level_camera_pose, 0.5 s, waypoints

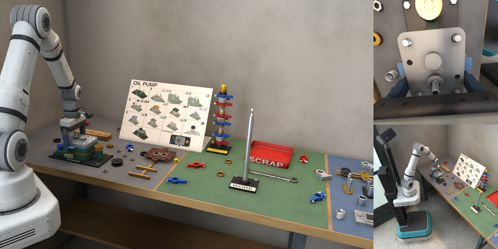R -458 597 1325, 0 100 0, -34 0 -94, 96. Base. Camera 1459, 1 35 94, 100 -3 0
R385649581500600500466500406096 B500500500

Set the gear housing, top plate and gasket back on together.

R385650581500600500466500406110
